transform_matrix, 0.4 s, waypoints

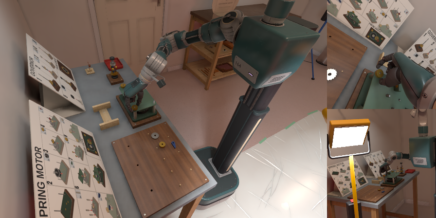R 528 -123 96, 1 0 -100, 100 5 1, 13, tips 0 27 125, 30 65 126, 7 44 69, -10 41 62, -22 41 56. Base. Camera 658 471 671, -30 -65 -70, -93 36 7
matrix: -0.055 0.998 0.006 0.528 0.999 0.055 -0.003 -0.123 -0.003 0.006 -1.000 0.096; gripper: 0.013; thumb: 0.000 0.027 0.125; index: 0.030 0.065 0.126; middle: 0.007 0.044 0.069; ring: -0.010 0.041 0.062; little: -0.022 0.041 0.056
base: 0.000 0.000 0.000

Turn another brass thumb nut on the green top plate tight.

matrix: -0.054 0.999 0.006 0.528 0.999 0.054 -0.003 -0.123 -0.004 0.006 -1.000 0.095; gripper: 0.000; thumb: 0.011 0.044 0.123; index: 0.024 0.047 0.122; little: -0.021 0.041 0.055
base: 0.000 0.000 -0.001
